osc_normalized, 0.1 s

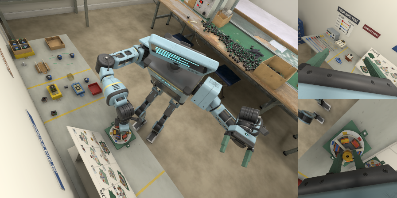R 537 -16 83, 0 1 -100, 65 76 1, 34. L 426 478 388, 93 17 -32, 25 -94 22, 110. Base. Camera 878 191 968, -57 -20 -79, -59 77 23

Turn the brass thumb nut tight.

[0.000, 0.000, 0.000, 0.000, 0.000, 0.000, 1.00, 0.000, 0.000, 0.000, 0.000, 0.000, 0.000, -1.00, 0.000, 0.000, 0.000]
